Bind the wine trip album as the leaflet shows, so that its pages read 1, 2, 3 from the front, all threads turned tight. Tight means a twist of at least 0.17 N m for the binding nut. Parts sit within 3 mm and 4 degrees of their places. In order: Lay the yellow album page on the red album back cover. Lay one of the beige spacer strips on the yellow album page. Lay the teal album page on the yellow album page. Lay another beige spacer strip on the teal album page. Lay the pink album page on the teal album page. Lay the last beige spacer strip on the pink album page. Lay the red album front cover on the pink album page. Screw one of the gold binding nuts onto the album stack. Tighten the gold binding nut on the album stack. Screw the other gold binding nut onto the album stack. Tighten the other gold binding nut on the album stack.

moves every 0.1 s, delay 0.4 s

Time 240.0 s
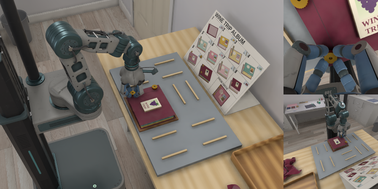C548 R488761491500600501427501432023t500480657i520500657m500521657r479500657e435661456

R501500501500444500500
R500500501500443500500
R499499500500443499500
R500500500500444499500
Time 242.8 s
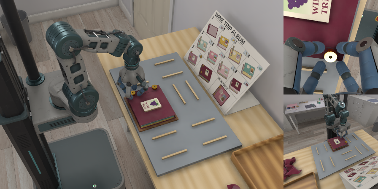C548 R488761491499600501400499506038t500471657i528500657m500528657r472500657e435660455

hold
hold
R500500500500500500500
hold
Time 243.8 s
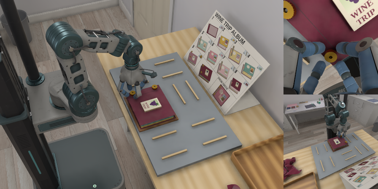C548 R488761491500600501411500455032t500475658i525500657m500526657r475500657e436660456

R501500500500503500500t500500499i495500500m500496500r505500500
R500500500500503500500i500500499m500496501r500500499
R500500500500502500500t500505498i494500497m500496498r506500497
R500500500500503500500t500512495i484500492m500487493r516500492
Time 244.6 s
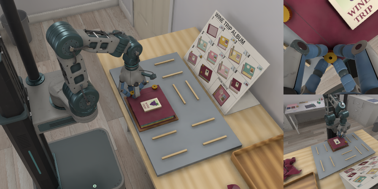C548 R487761491500600501408500462020t500481657i519500657m500520657r480500657e436660456

R499499500500557501500
R500500500500557501500
R500500500500557501500
R500499500500558501500e502499499
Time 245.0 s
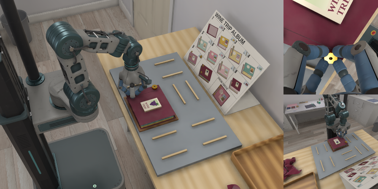C548 R487762491500600501402500518018t500482657i518500657m500519656r481500657e435660456

R500499500500558501500
R499500500500557500500
R500500501500557500500
R500499500500558501500
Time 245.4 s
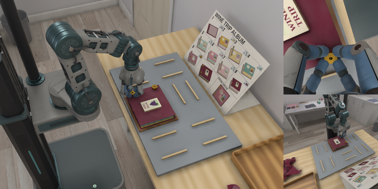C548 R488762491500600501448499586018t500482657i518500657m500519656r481500657e436660456

R500499500500558501500
R500499500500557500500
R500499500500557500500
R500500500501558500500
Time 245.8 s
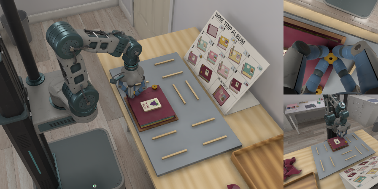C548 R487762491500600500530500595018t500482657i518500657m500519656r481500657e436660456

R500500500501558501500
R500499500500557501500
R500499500500557501500e502499499
R500500500500557500500
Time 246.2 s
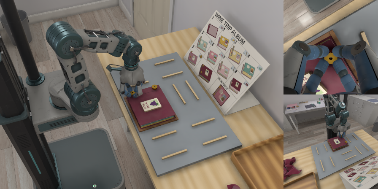C548 R487762491500600500591500541018t500482657i518500657m500519656r481500657e435660456

R500499499500557500500
R500500500500558500500
R500500500500558500500
R500499499500557500500
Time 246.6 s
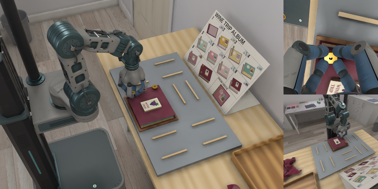C548 R487762491500600500591500459018t500482657i518500657m500519656r481500657e436660456

R500499500500557500500
R499500500500558500500
R500500500500555500500
R500500500500543500500
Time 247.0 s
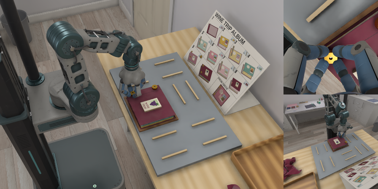C548 R488762491500600500530500405018t500482657i518500657m500519656r481500657e436660456

R499500500500530500500
R499500500500524501500
R499500500500523501500
R500499500500521500500t500516492m500475485
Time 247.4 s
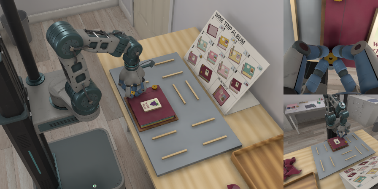C548 R488762491500600500455501410018t500482657i518500657m500519656r481500657e435660456

R499500500500514500500
hold
hold
R499500500500498500500t500513494i479499489m500480488r521499489
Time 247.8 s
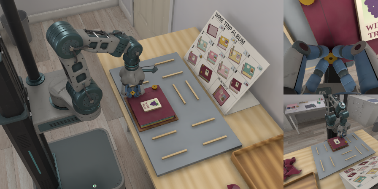C548 R488762491500600500428500431018t500482657i518500657m500519656r481500657e435660456

Rt500505498i492500496m500492496r508500496
R500499500500497500500t500499500i501500500m500501500r499500500
R500498500500497501500t500497500i503500500m500503500r497500500
R500498500501496501500t500495500i505500500m500505500r495500500
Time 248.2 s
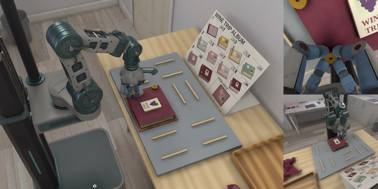C548 R488762491500600500425500434018t500482657i518500657m500519656r481500657e435660456

R500498500501492500500t500492500i509500500m500509500r492500500
R500499500500474499500m500507500
R500499500500455499500i505500500
R500499500500445500500m500501500
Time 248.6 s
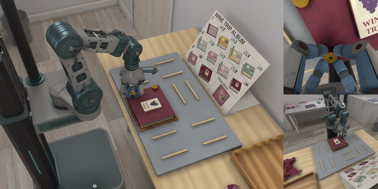C548 R487761491500600501428500431025t500479657i521500657m500522657r478500657e435660456

R500499500500444500500m500500501
R500500500500444500500
R500500500500443499500
R500500500500443499500
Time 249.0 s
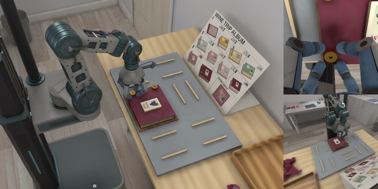C548 R487761491500600501476501403038t500472657i528500657m500528657r472500657e435660456

R499500500500443500500
R500500500500444500500
R500500500500444500500
R500500500500443499500
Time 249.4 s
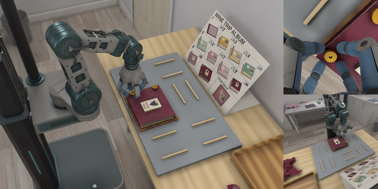C548 R487761491500600501556501417038t500472657i528500657m500528658r471500657e435660456

R500500501500443499500
R500500500500444500500
R500500500500444500500
R500500500500444499500
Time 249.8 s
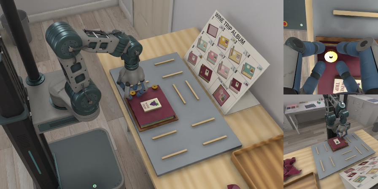C548 R487761491500600501599500486038t500472657i528500657m500528658r471500657e435660456

R500500500500443499500
R500500500500443499500
R500500500500444500500
R500500500499444500500
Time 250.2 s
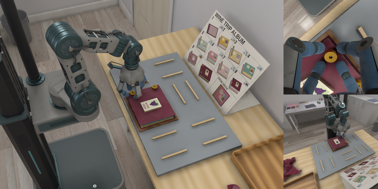C548 R487761491500600501577499564038t500472657i528500657m500528658r471500657e435660455

R500500500499444499500
R500500501500443499500
R500500500500443499500
R500500500500444500500
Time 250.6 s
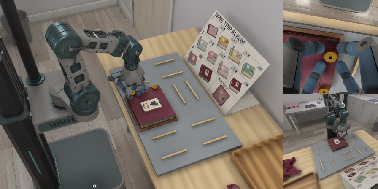C548 R487761491500600501505499600038t500472657i528500657m500528658r471500657e435660456

R500500500500444500500
R500500500500443499500
R500500500500443499500
R500500500500444499500
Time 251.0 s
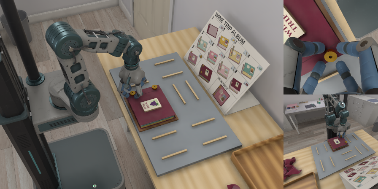C548 R487761491500600501429499570038t500472657i528500657m500528658r471500657e435660456

R500500500500447500500
R500500500500460500500
R499500501500476500500
R499500501500489499500
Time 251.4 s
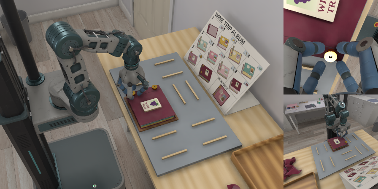C548 R487761491500600501400500494038t500472657i528500657m500528658r471500657e435660456

hold
hold
hold
hold
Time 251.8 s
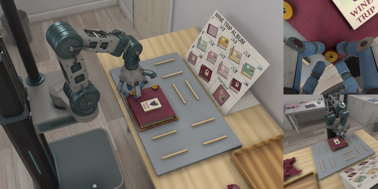C548 R487761491500600501411500455038t500472657i528500657m500528658r471500657e435660455

R501501499500501500500t500505500i496500500m500495500r504500500
R502502498500502500500
R501502498500502500500i496500500m500494500r504500500
R500501499500502500500t500505500i496500500m500494500r505500500
R500500500500502500500t500505500i496500500m500495500
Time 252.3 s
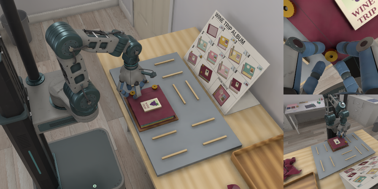C548 R487761491500600501411501455036t500473657i528500657m500528658r472500657e435660455

R501500500500503500500t500505500i496500500m500494500r505500500
R500500500500503500500t500499500i496500500m500499500r505500500
R500501500500502500500t500499500i496500500r499500500
R500501500500503500500i496500500r499500499
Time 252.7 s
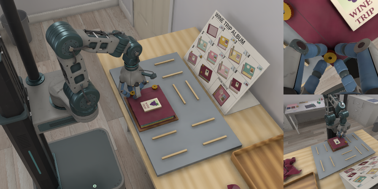C548 R488761491500600501409500457023t500479658i523500657m500521658r477500657e435660456

R500501500500508500500t500502500i499500500m500497499r503500499
R500501501500526500500t500508496i490500495m500487494r514500494
R501500501500546500500t500514493i482500489m500479489r523500489
R501500500500555500500t500518490i475500484m500472483r528500484
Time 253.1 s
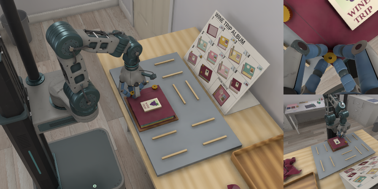C548 R488761491500600501408500461023t500478658i519500658m500520658r477500658e435660456

R500500500500557500500t500516491m500473484r526500485
R500499500500558500500i476500486
R501499500500558501500m500474485e502499498
R501499500500557501500
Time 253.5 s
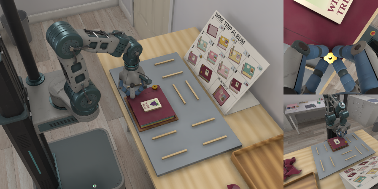C548 R488762491500600500401500517018t500481656i517500656m500518657r481500657e435660456

R500500499500557500500
R501500500500558500500
R500499499500558500500
R500499499500557501500
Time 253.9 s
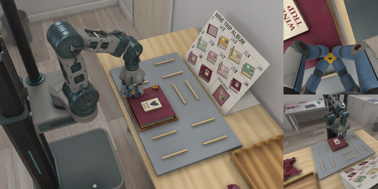C548 R487762491500600501447499585017t500482656i517500656m500518657r481500657e436660456

R500500499500557501500
R500500499500558501500
R500499499500558501500
R500499499500557501500
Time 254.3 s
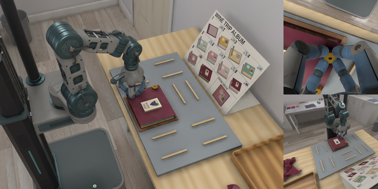C548 R488762491500600501528499596017t500482656i517500656m500518657r481500657e436660456

R500500499500557501500t500515492m501474484
R500500499500558501500
R499499499500556501500m501474484
R499499499500546501500m501474484
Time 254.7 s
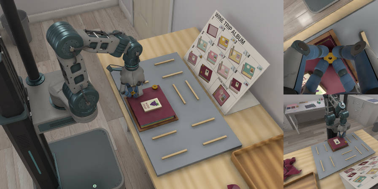C548 R488762491500600501591499542017t500481656i517500657m500517657r481500657e436660456

R499500499500535501500m501474484
R499500499500530500500m502474484
R499499499500529500500m502474484
R499499499501529500500m502474484e502498498
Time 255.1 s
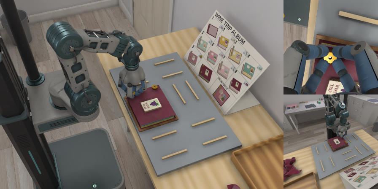C548 R488762491500600500594500466017t500481656i517500657m500517657r481500657e436660456

R499500500501529501500m502474484
R499499500501529500500m502474484
R500499500500528501500i476500485m502474484
R499499500500528500500m502474484
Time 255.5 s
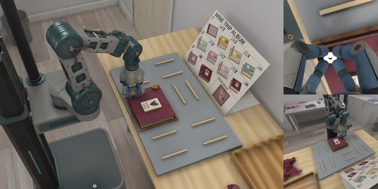C548 R488762491500600500571500430017t500481656i517500656m500517657r481500657e436660456

R499499500500529500500m502474484
R500500500501529500500m502474484
R500499500501529500500m503474484
R500499500500529500500m503475484
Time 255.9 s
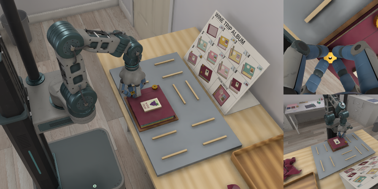C548 R488762491500600500537500407017t500481656i517500657m500517657r481500657e436660456

R500499500500529501500m503475485
R499499500500530500500t501515492m503475485
R499499500500530500500t501515492m503475485
R500499500500529500500t501515492m503475485
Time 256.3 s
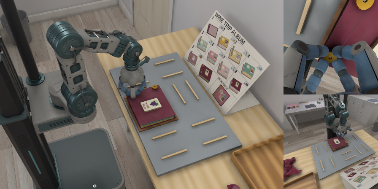C548 R488762491500600500495500400017t500481656i517500656m500517657r481500657e436660456

R500499500500529500500t501515492m503475485
R500499500500529500500t501515492m503475485
R500499500501527500500t501516492m503475485
R500499500500518500500t501516492m503475485
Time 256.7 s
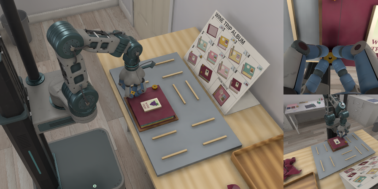C548 R488762491500600500454500411017t500481656i517500656m500517657r481500657e436660456

Rt501515492m503475485
R500500500500502500500t501516492m504475485
Rt501515492m504475485
R500499499t501516492m504475485
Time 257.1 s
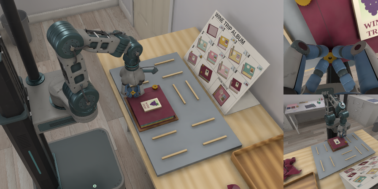C548 R488762491500600501426500432017t500481656i517500656m500517657r481500657e436660456

Rt501512494i481500489m503481489r520500489
R500499499500500500500t500504498i493500497m501493497r507500497
R500499500500499500500t500499500i501500500m500501500r499500500
R500499500500498500500t500497500i503500500m500503500r497500500
R500498500500498500500t500495500i505500500m500505500r495500500
R500498500500497500500t500492500i509500500m500510500r492500500
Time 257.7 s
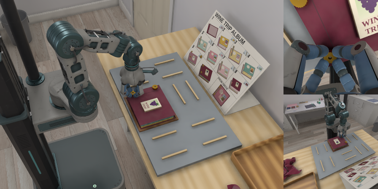C548 R488762491500600501426500433018t500481656i517500657m500517657r481500657e436660456

R500498500500493500500t500494500
R500499500500473500500m500506500r496500500
R500499500500452500500
R500499500500442500500
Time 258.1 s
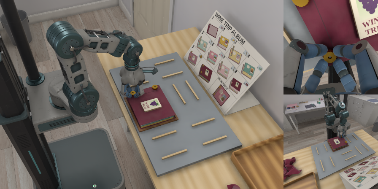C548 R488761491500600501428500431026t500476657i521500657m500521657r477500657e436660456

R500499500500441499500
R500500500501440499500
R500500500500440500500t500500501
R500500500500440500500
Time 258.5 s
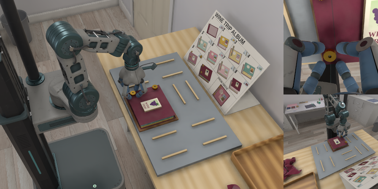C548 R488761491500600500469500405038t500471657i528500657m500528657r472500657e436660456

R500500501500440500500
R500500500500440499500
R500500500500443499500
R500500500500458500500
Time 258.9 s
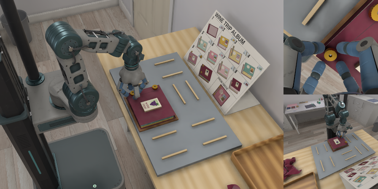C548 R488761490500600501544501410038t500471657i528500657m500528657r472500657e435660455

R500500500500475500500
R500500500500489500500
hold
hold
